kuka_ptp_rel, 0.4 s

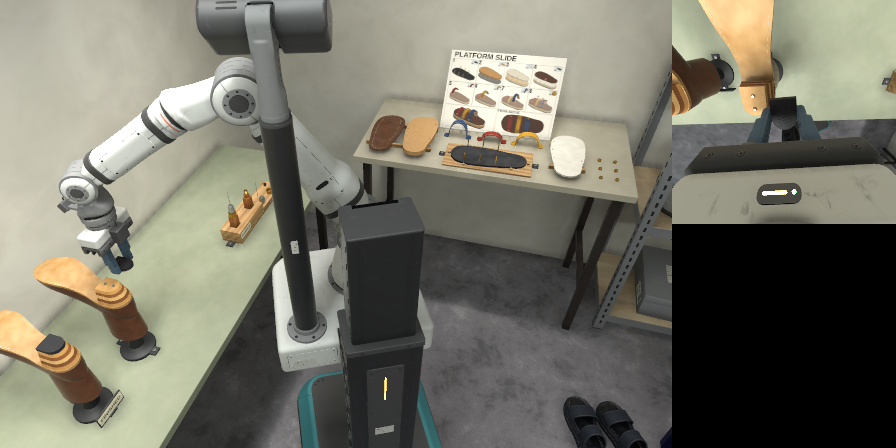R joints -87 26 95 0 59 22, 89 545 272, 0 0 -100, 91 -42 0, 36. Torso joints 516. Base. Camera -762 141 1037, 75 -8 -66, -15 -99 -5

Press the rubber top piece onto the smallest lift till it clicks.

PTP_REL {A1 -2.83, A2 3.16, A3 -4.28, A4 0.32, A5 0.97, A6 5.28}
GRIP(25.2)
